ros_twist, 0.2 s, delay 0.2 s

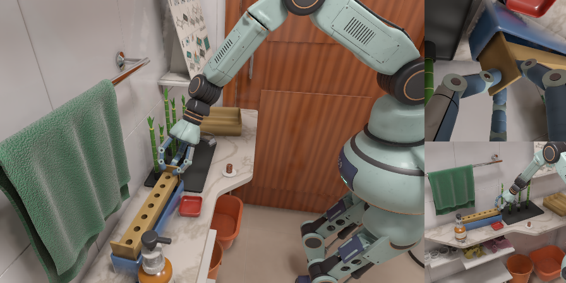R 617 127 108, 35 42 -84, 4 89 46, 17, tips 0 0 143, 19 15 147, -18 18 147. Base. Camera 420 768 594, 10 -85 -51, -99 -12 1

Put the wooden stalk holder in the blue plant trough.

twist: {linear: {x: 0.000, y: 0.000, z: -0.025}, angular: {x: 0.00, y: 0.00, z: 0.00}}
gripper: {position: 0.002}
thumb: {thumb_x: 0.000, thumb_y: 0.000, thumb_z: 0.000}
index: {index_x: 0.000, index_y: 0.000, index_z: 0.000}
middle: {middle_x: 0.000, middle_y: 0.000, middle_z: 0.000}
cmd_vel: {linear: {x: 0.000, y: 0.000}, angular: {z: 0.00}}
